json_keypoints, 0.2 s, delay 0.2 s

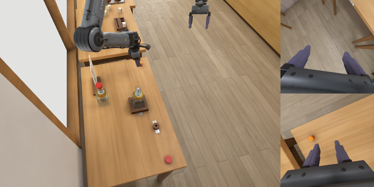R 166 -207 108, 17 8 -98, 43 -90 0, 43. L 468 69 297, 23 -39 -89, -96 6 -28, 94. Base. Camera 485 -956 944, -21 51 -83, 92 39 1
{"right": {"points": [145.7, -217.3, 225.5, 152.3, -178.5, 107.8, 179.6, -235.7, 107.6]}, "left": {"points": [439.3, 115.2, 403.7, 412.9, 72.2, 280.8, 522.2, 65.5, 312.5]}, "base": [0.0, 0.0, 0.000]}

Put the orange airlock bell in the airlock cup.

{"right": {"points": [119.2, -194.0, 191.1, 129.1, -136.0, 81.8, 176.0, -178.7, 81.8]}, "left": {"points": [439.2, 115.4, 403.6, 412.8, 72.4, 280.7, 522.1, 65.8, 312.4]}, "base": [0.1, -0.1, 0.000]}
